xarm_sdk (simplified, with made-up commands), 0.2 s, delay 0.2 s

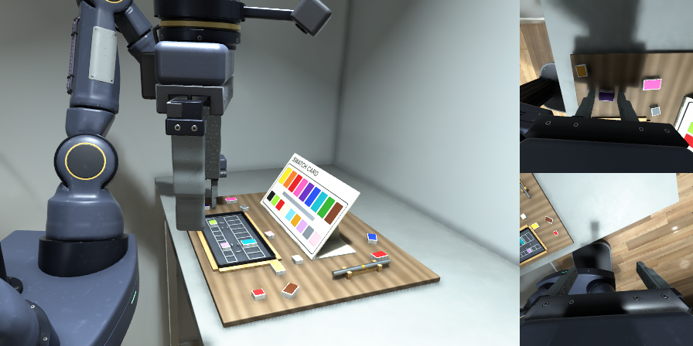R 340 -200 288, 0 0 -100, 0 -100 0, 110. L 261 375 29, 0 0 -100, 97 24 0, 41. Base. Camera 385 -518 406, 2 95 -31, 100 -1 4
right.set_servo_cartesian([339.8, -200.1, 287.6, 180.0, 0.1, 0.0])
right.set_gripper_position(850)
left.set_servo_cartesian([260.6, 375.3, 28.9, 179.9, 0.0, 103.7])
left.set_gripper_position(317)
base.move(0.0, 0.0, 0.0)

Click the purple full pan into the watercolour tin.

right.set_servo_cartesian([339.8, -200.2, 287.6, 179.9, 0.1, 0.0])
left.set_servo_cartesian([260.7, 375.2, 28.9, 179.8, 0.0, 103.7])
left.set_gripper_position(8)
base.move(-0.1, -0.1, 0.0)
